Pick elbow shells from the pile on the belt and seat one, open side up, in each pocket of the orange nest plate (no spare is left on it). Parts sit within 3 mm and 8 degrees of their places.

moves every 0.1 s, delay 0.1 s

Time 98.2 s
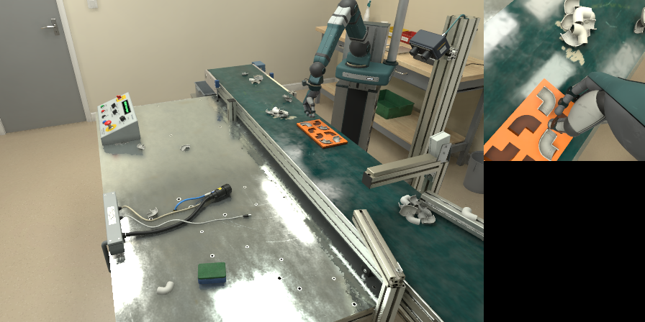C532 R590706684515576437469564570003t518524625i521544618m505540564e634584745

hold
R500500500
R500499501
R497499510500501500500
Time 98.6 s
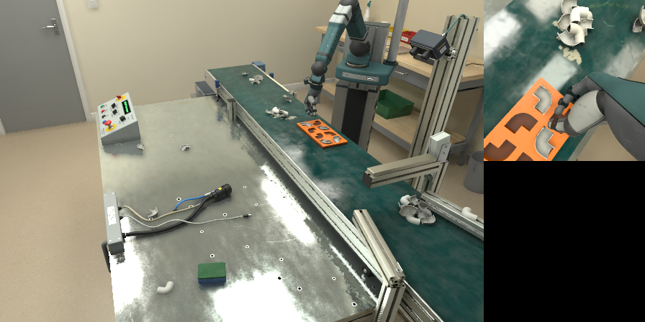C532 R591705685515576436468565569003t518524625i521544618m505540564e635583746

R492499522500504500500
R486498538500507500500
R481498552500510500500
R479498560500512500500
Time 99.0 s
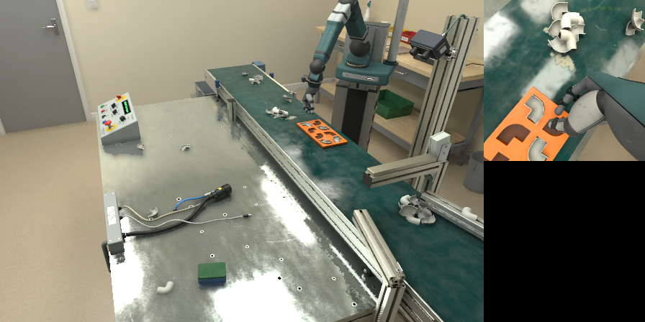C532 R588705693511576436471565571003t518524625i521544618m505540564e634581751

R478497562500512501500
R478497563500513501500
R478498564500514500500
R477498563500514500500
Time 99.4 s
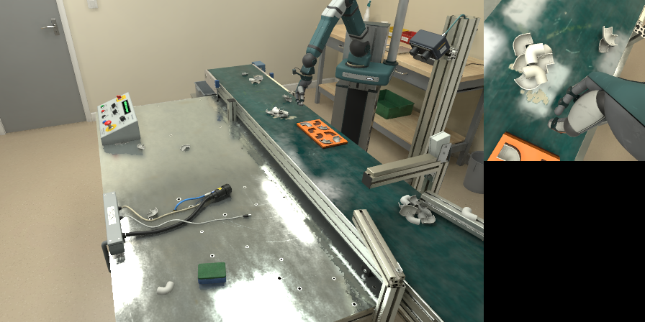C532 R579704718499575434483565574003t518524625i521544618m505540564e632576763

R477498563500514500500
R478497563500515500500
R478497564500515500500
R477498564500515500500
